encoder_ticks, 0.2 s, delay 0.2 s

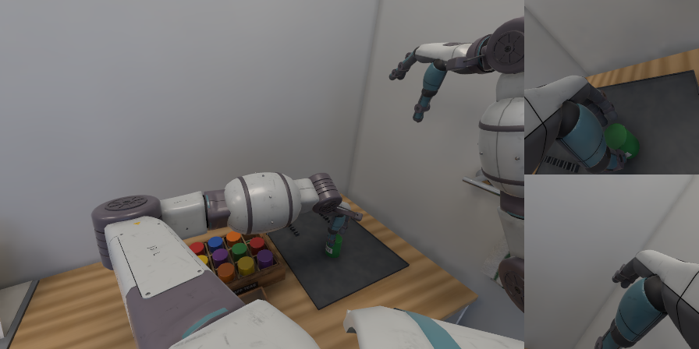R joints 91 -4 -22 109 15 -94 14, 788 99 539, 52 24 -82, 74 35 57, 119, tips 21 -14 152, 30 130 154, 6 130 155. L joints 98 61 -80 115 51 -57 45, 718 226 93, 0 0 -100, -96 29 0, 53, tips 21 -21 153, 34 -95 155, 9 -95 155. Torso joints 407. Base. Camera 62 257 663, 83 28 -48, 30 -95 -3
3078,1998,1802,3291,2214,982,2206,119,21,-14,152,30,130,154,6,130,155,3161,2742,1132,3356,2629,1396,2563,53,21,-21,153,34,-95,155,9,-95,155,407,0,0,2048

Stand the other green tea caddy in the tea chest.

3078,1998,1802,3290,2214,982,2206,119,21,-14,152,30,130,154,6,130,155,3145,2739,1130,3349,2613,1408,2567,29,21,-26,153,34,-86,155,9,-87,155,407,0,0,2048
